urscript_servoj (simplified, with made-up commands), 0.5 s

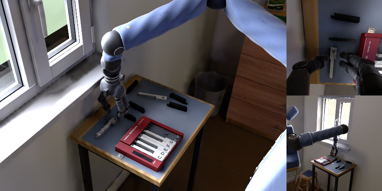R joints 105 12 -114 88 -69 17 -25, 811 49 61, -2 1 -100, -98 -19 1, 30, tips 0 -27 177, 15 26 178, -15 26 179. Torso joints 594. Base. Camera -26 773 1098, 52 -56 -65, -72 -69 2
servoj([1.8403, 0.2017, -1.9963, 1.5291, -1.2046, 0.2903, -0.4423])
rq_move(205)
set_thumb([0.000, -0.027, 0.177])
set_index([0.015, 0.026, 0.178])
set_middle([-0.015, 0.026, 0.179])
set_torso([0.594])
set_base([0.000, 0.000, 0.0000])

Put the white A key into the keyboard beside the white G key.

servoj([1.8259, 0.2003, -1.9995, 1.5248, -1.1974, 0.2687, -0.4248])
set_middle([-0.015, 0.026, 0.178])
set_base([0.000, 0.000, 0.0002])
